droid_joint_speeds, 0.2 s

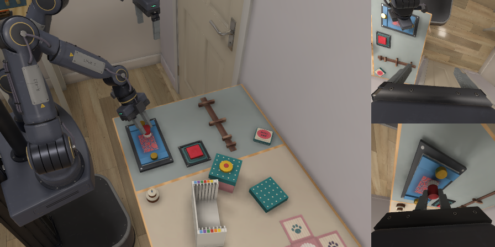R joints -78 52 -67 122 -2 38 88, 381 -169 908, 18 -45 -88, 93 38 0, 26. L joints -34 45 -4 37 -15 108 28, 520 21 1177, 0 0 -100, 0 100 0, 110. Torso joints 480. Base. Camera 101 -877 1794, 35 55 -76, 84 -54 0

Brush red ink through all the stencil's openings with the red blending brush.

[0.08, 0.02, 0.11, -0.14, -0.04, 0.07, 0.08, 1.00, 0.00, 0.00, 0.00, 0.00, 0.00, 0.00, 0.00, 0.00, 0.000, 0.000, 0.000, 0.00]
